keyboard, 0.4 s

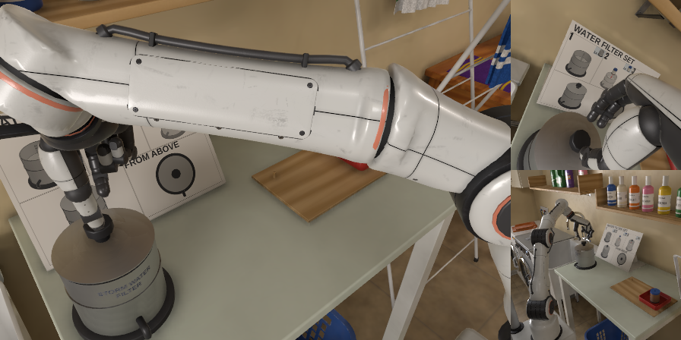R -238 393 433, 1 100 1, -32 -1 95, 45, tips 21 33 176, 34 99 178, 9 100 178, -14 59 81, -31 58 74. Camera 630, -1 62 79, 100 1 0

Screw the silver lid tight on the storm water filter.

> d6 r1 w14 q16 z15 thumb 0 -2 0 index 0 3 0 middle 0 3 0 ring 0 -2 8 little 0 -1 6
